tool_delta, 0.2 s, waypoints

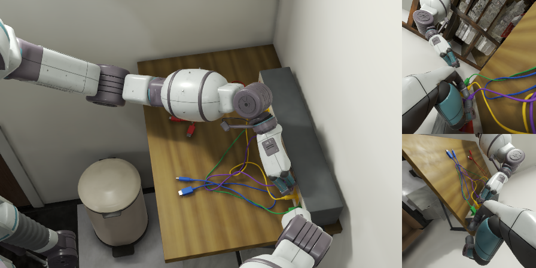R 254 1112 469, 46 88 -9, -17 19 97, 5, tips 24 40 133, 26 77 135, 9 54 93. L 223 1158 669, 44 89 -12, -15 21 97, 0, tips 27 -44 134, 27 -70 136, 9 -56 79. Base. Camera 1205, -1 81 59, 100 1 0

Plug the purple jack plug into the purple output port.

R500500500500500500501t500500500i500500500m500500500 L498500501500495500501t500490495i502508495m500500501 B500500500
